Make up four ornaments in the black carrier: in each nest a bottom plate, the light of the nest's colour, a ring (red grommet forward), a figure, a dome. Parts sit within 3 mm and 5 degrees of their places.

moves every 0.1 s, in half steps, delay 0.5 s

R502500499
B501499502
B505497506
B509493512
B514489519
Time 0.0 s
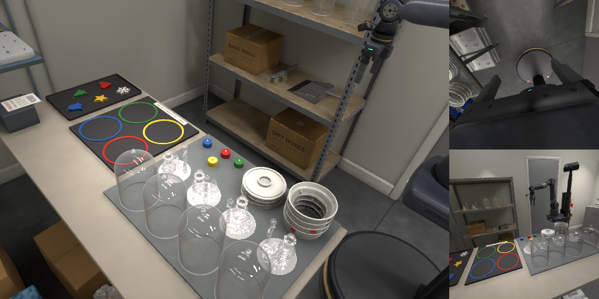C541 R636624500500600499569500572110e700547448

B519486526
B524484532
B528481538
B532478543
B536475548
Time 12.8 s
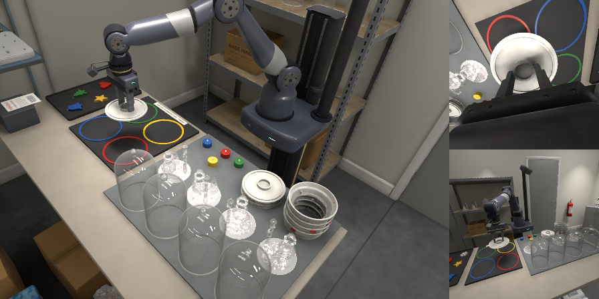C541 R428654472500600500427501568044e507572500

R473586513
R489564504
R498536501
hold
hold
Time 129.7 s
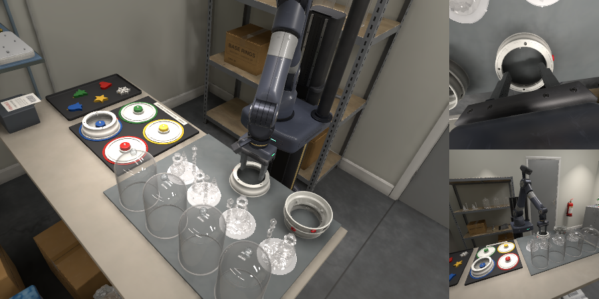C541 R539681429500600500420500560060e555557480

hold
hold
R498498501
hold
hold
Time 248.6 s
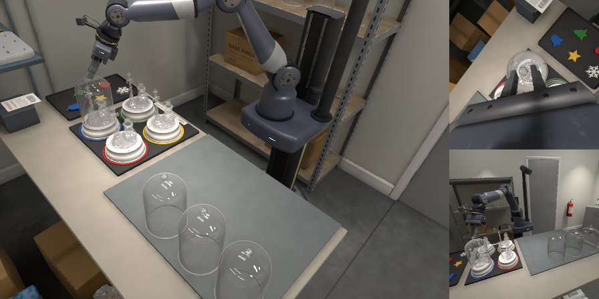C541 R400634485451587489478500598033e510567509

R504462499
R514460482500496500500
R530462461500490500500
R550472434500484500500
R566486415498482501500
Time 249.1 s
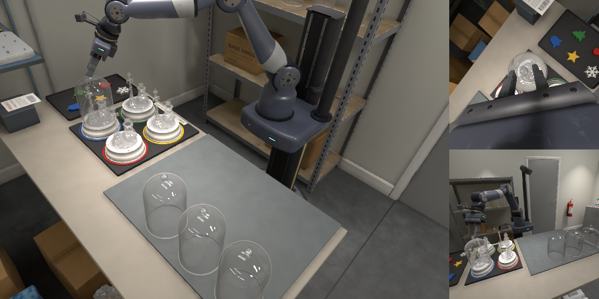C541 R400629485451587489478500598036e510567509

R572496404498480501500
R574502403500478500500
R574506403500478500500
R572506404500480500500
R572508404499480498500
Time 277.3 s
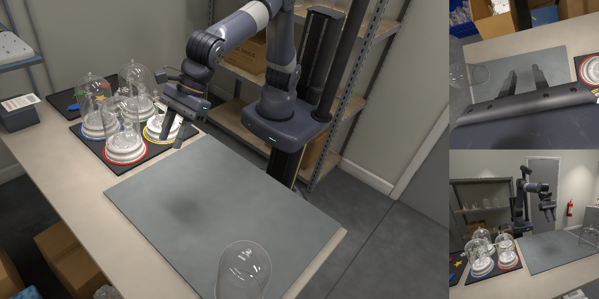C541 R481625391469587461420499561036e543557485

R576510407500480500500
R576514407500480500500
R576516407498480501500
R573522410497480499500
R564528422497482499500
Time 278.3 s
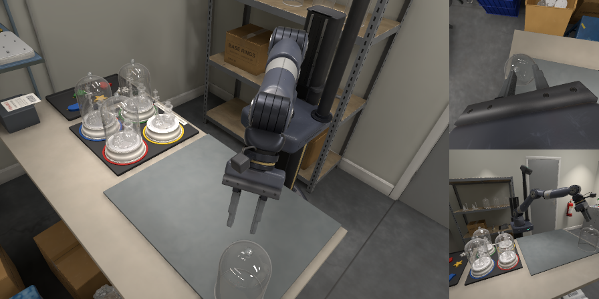C541 R523633339487587452404500526036e550583451

hold
hold
R500498504
R500496504
R500490504
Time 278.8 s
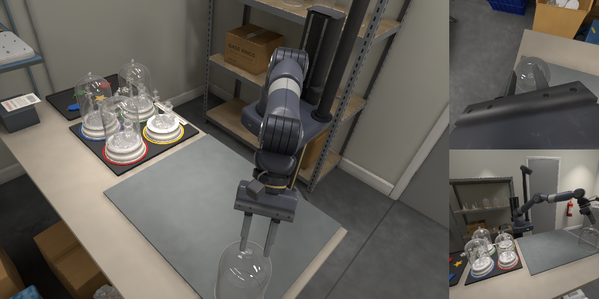C541 R528638332489586451402500521036e552593444

R497492510
R490500519500502500500
R489504521
hold
hold
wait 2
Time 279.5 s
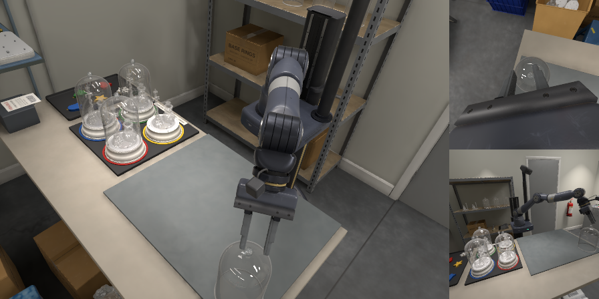C541 R528637333489586451402500521036e551590445

R500498504
R500496504
R500496504
hold
R500498504
hold
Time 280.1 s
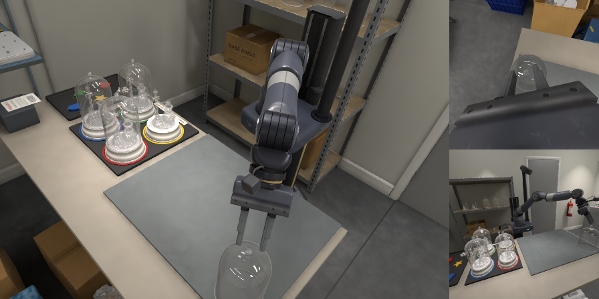C541 R527638335489586451402500522036e551589446

hold
R499502503
R499508503
R501510504
R501508504
R501508502
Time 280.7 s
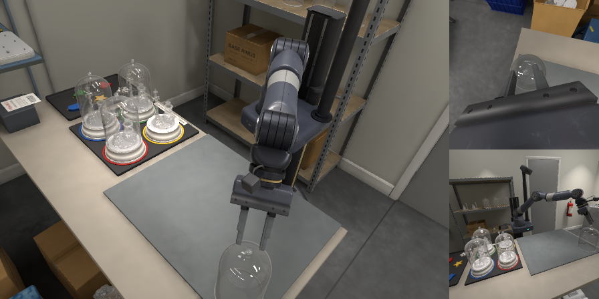C541 R527638335489586451402500522036e551588447

R499510503
R500510504
R500508504
R501508502
R501510502
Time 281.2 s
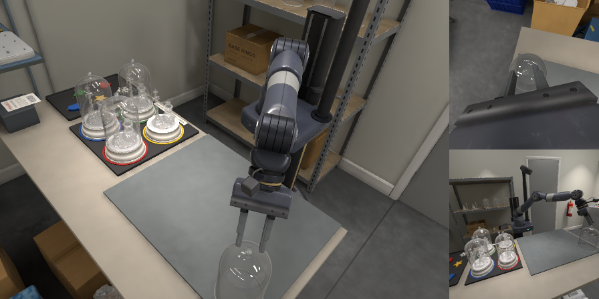C541 R527640335489586451402500522036e551588447

R501508504
R500504504
hold
hold
R501498502500500500464
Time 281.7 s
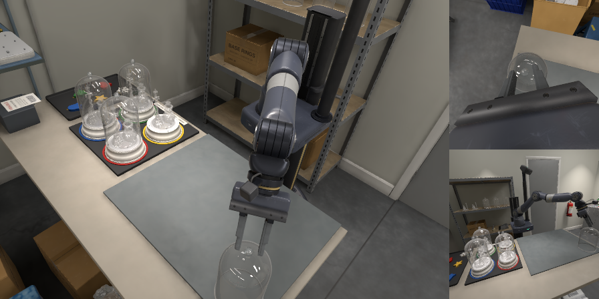C541 R527643335489586451402500522036e551588447

hold
hold
hold
hold
hold
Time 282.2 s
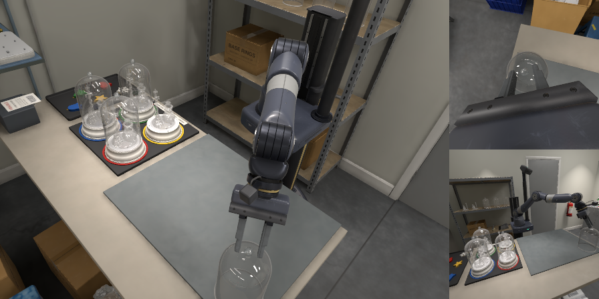C541 R527645335489586451402500522035e551588447

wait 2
R500488504
R498476507
R492460518500504500500
R484454536500510500500
R472450562500514500500
R463450583500518500500
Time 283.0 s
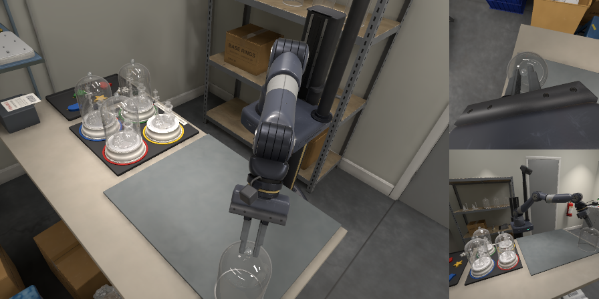C541 R527645335489587451402500522017e551588447

R458452597500520500500
R455458601500520500500
R455462601500518500500
R455466601500518500500
R456466603500520500500
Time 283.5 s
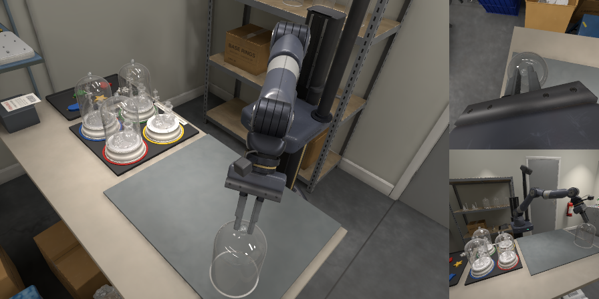C541 R521633347484587452405500531017e551575457

R455466605502520499500
R454468603502520499500
R454468603500520500500
R456468603500520500500
R456468603500520500500
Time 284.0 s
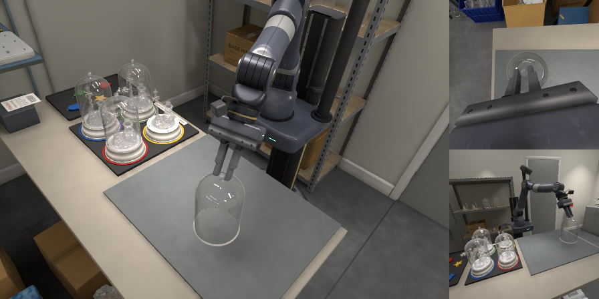C541 R510624371477586455411500546017e551561474

R454468603500520500500
R454468603500518500500
R454470603503520501500
R455470601503520501500
R455468601500520500500
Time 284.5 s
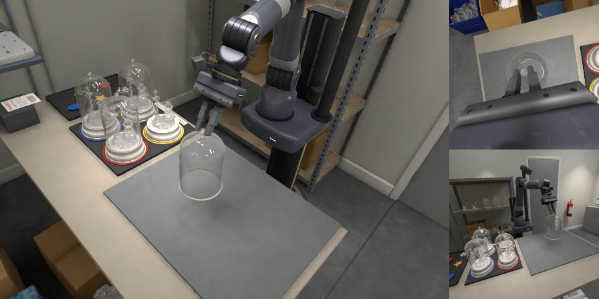C541 R496615402468586461423500564017e554550498

R456468603500520500500
R456470603500520500500
R456470603500520500500
R454470603500520500500
R454472603503520501500
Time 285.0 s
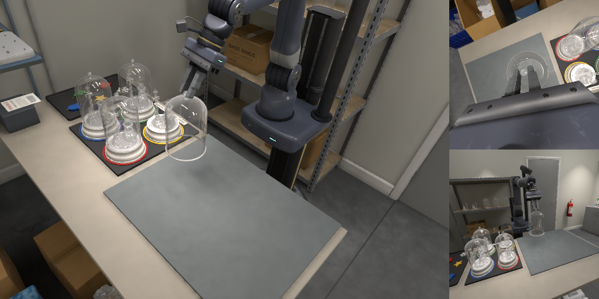C541 R485608427462587467434500575017e558547510

R454474603503520501500
R454474603500520500500
R454480603500518500500
R457490600500518500500
R466504579501516502500
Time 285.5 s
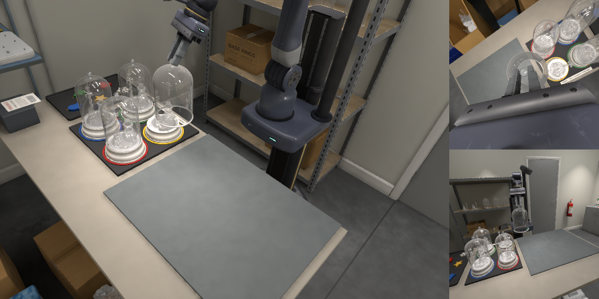C541 R472600454457587474449501586017e564545519

R476522554501512502500
R487548528
R495568510500502500500
R500576500
R502578499
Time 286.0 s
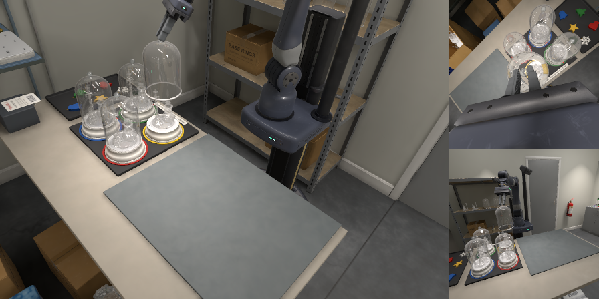C541 R460596481453587482465501594017e566545522

R502574499
R500568500
R500558500
R500548500
R503536501
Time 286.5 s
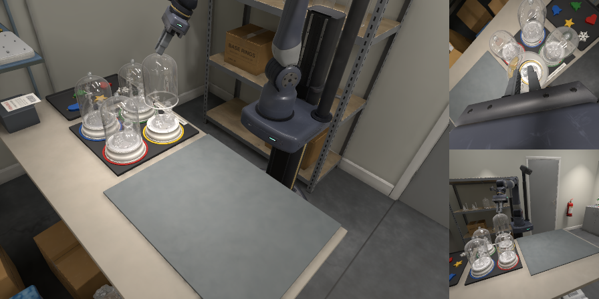C541 R458612486452586484469500595017e565545521

R503524501
R500510500
hold
hold
R501498502
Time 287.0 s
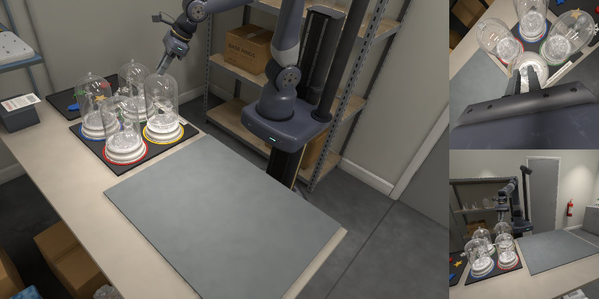C541 R458628486452586484469500595017e560546520

hold
hold
R500500500
R501502497
hold
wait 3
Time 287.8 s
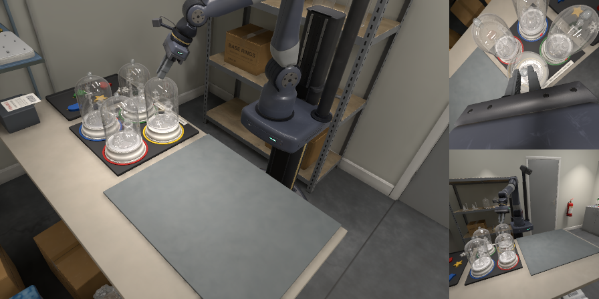C541 R458630486452586484469500595017e559546519

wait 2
R501500502
R503504503
R503506503
R501508502
R501510502
R501510502
R501506502
hold
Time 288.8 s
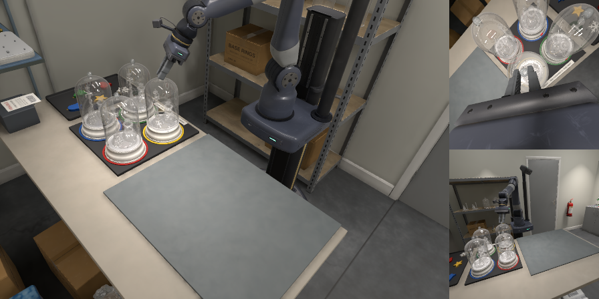C541 R458631486452586484469500595017e559546519

R500500500
hold
hold
hold
hold
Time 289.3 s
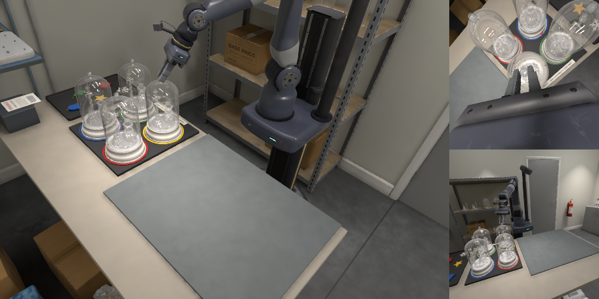C541 R458634486452586484469500595017e558546519

R500498500500500500519
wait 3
R501498502
R501490502
R501478502
R500468500
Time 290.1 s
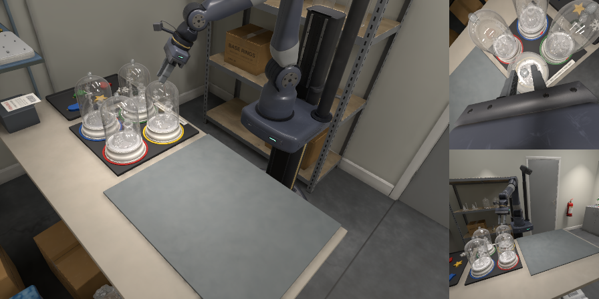C541 R458634486452586484469500595035e558546519

R503460501
R519450505
R539442513
R557436519
R566440522
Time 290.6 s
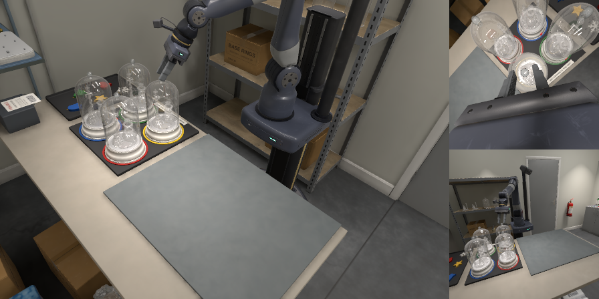C541 R458629486452586484469500595036e560546520

R558456518
R539478513
R518492508
hold
R500502500
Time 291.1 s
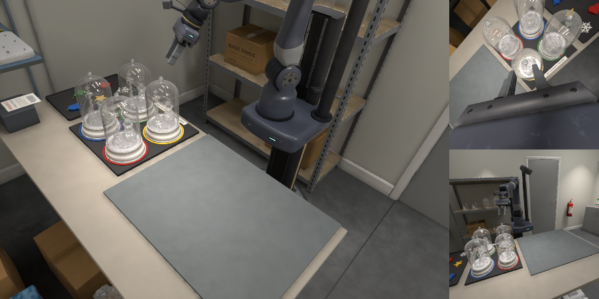C541 R468616489452586484469500595036e571545523

hold
hold
hold
hold
hold
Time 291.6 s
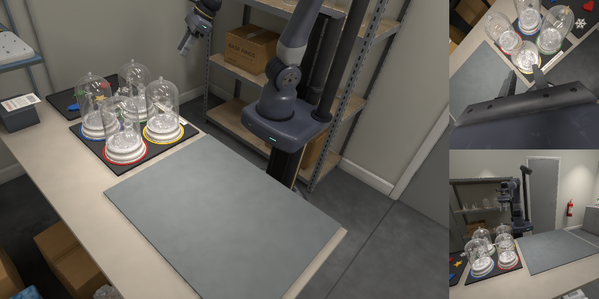C541 R475611492452586484469500595036e582546527

hold
hold
hold
hold
hold
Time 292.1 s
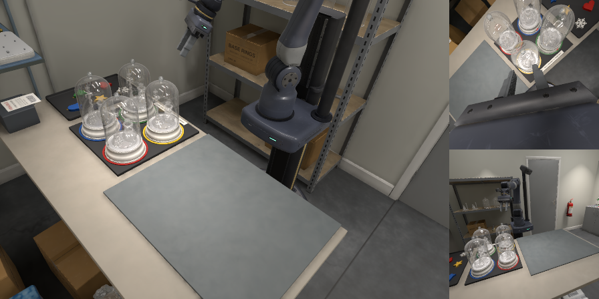C541 R475611492452586484469500595036e582546527

hold
hold
hold
hold
hold
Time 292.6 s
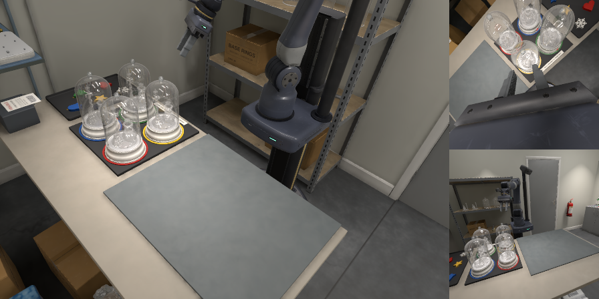C541 R475611492452586484469500595036e582546527

done
